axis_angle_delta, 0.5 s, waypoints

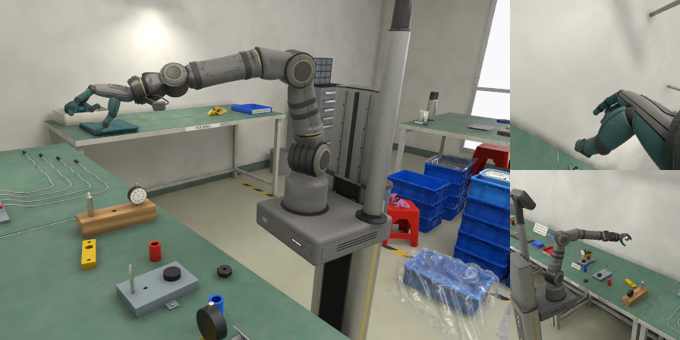R 636 -96 1167, 59 -16 -79, 78 -12 61, 34, tips 13 7 104, 12 71 105, 5 37 62. Base. Camera 744 762 1324, -52 -79 -32, -84 54 3

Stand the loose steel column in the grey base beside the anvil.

position: -3.2 -13.6 -13.6; rotation: 0.37 0.83 -0.41 36.4; gripper: 3.4; thumb: 0.0 0.1 0.0; index: 0.0 0.0 0.0; middle: 0.0 0.0 0.0
base: 0.0 0.0 0.0
